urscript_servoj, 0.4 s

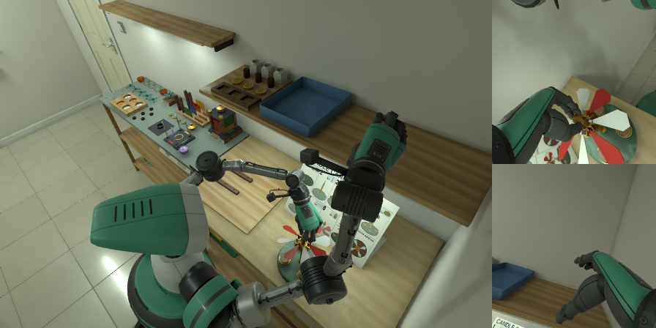R joints 123 32 -10 72 53 -100 21, 465 -303 711, 63 44 -64, 73 -5 68, 96, tips 15 -12 123, 21 106 124, 4 106 125, -13 107 122, -28 104 102. L joints 114 1 -92 68 131 -68 -46, 437 -186 216, -1 0 -100, 33 94 0, 11, tips 15 -33 124, 24 -58 126, 6 -59 125, -10 -43 58, -21 -41 53. Torso joints 225. Base. Camera -23 -514 1133, 43 58 -70, 75 -66 -9
servoj([2.1423, 0.5659, -0.1780, 1.2573, 0.9236, -1.7393, 0.3598]) # right
rq_move(0) # right
set_thumb([0.015, -0.012, 0.123]) # right
set_index([0.021, 0.106, 0.124]) # right
set_middle([0.004, 0.106, 0.125]) # right
set_ring([-0.013, 0.107, 0.122]) # right
set_little([-0.028, 0.104, 0.102]) # right
servoj([1.9861, 0.0223, -1.5996, 1.1925, 2.2835, -1.1793, -0.8060]) # left
rq_move(227) # left
set_thumb([0.015, -0.033, 0.124]) # left
set_index([0.024, -0.058, 0.126]) # left
set_middle([0.006, -0.059, 0.125]) # left
set_ring([-0.010, -0.043, 0.058]) # left
set_little([-0.021, -0.041, 0.053]) # left
set_torso([0.225])
set_base([0.000, 0.000, 0.0000])

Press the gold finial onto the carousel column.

servoj([1.9862, 0.0271, -1.5999, 1.2009, 2.2823, -1.1767, -0.8032]) # left
rq_move(255) # left
set_thumb([0.016, -0.040, 0.123]) # left
set_index([0.023, -0.054, 0.124]) # left
set_middle([0.006, -0.056, 0.124]) # left
